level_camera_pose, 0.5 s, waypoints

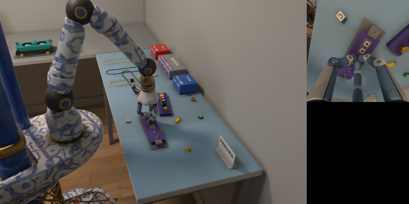R -12 748 998, 3 100 1, 96 -3 27, 5, tips 0 -12 146, 8 5 146, -9 5 146. Base. Camera 806, 1 55 83, 100 -1 0
R497687499503600501596497527005t500500500i500500500m500500500 B500500500

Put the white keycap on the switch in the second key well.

R475684509504600502591496542029t500489501i512507501m489507501
